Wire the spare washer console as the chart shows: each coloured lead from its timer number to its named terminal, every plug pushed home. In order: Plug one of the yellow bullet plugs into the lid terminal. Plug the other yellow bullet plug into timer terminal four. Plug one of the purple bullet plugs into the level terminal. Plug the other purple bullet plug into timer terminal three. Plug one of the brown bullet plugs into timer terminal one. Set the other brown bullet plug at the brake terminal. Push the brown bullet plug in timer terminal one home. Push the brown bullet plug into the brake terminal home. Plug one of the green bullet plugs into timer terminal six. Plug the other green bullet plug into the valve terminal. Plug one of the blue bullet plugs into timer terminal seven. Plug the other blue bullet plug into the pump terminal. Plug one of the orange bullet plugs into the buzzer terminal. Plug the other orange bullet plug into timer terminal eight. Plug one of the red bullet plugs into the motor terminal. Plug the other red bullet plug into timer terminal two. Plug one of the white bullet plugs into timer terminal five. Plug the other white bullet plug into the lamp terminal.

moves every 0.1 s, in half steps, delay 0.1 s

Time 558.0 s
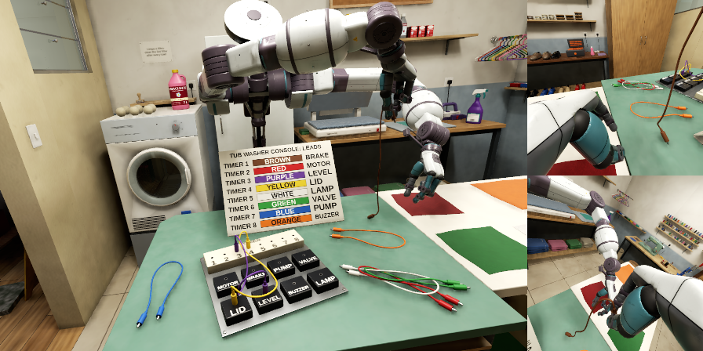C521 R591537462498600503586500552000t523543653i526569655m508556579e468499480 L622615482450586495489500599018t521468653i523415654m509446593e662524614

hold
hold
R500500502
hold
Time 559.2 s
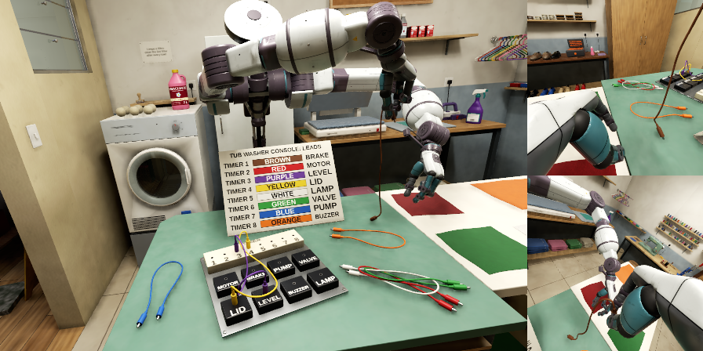C521 R591537462498600503586500552000t523543653i526569655m508556579e468499480 L622615482450586495489500599018t521468653i523415654m509446593e662524614

L494502496500506502500
L489504489500516504500
L483508481502526508500e499494444
L475510473503536512500e498502424
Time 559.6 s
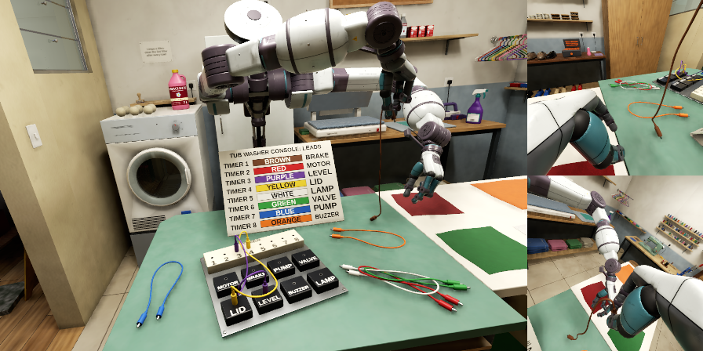C521 R591537463498600503586501552000t523543653i526569655m508556579e468499480 L620616481449586497495500600018t521468653i523415654m509446593e662524611

L468514466503544516500
L458514458505554520500
L452516455507560522500
L452516455511560521500e466548354
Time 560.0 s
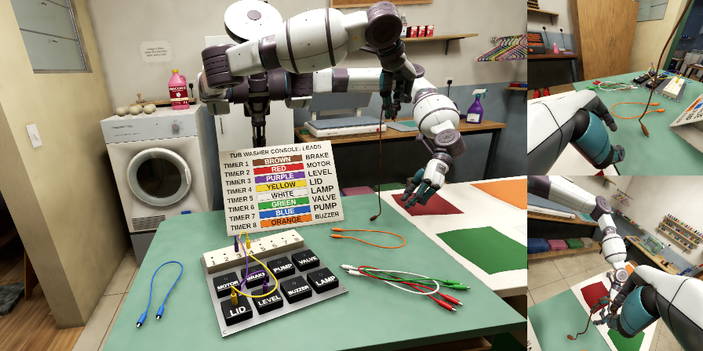C521 R592537463498600503586501552000t523543653i526569655m508556579e468499480 L614618475442579517526499596018t521468653i523415654m509446593e661525590

L450518455513560519500e452570355
L448522461515560517500e438582358
L446520463517560515500e420584357
L446524469519558511500e405588363
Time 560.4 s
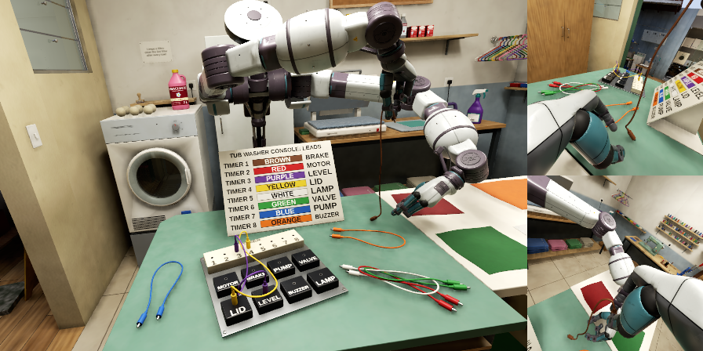C521 R592537462498600503586501552000t523543653i526569655m508556579e468499480 L603621467445568548566500575018t521468653i523415654m509446593e651538559

L443528477520556507500e399578374
L444532493518550505500e406556393
L452528505516538503500
L471520516508520498500
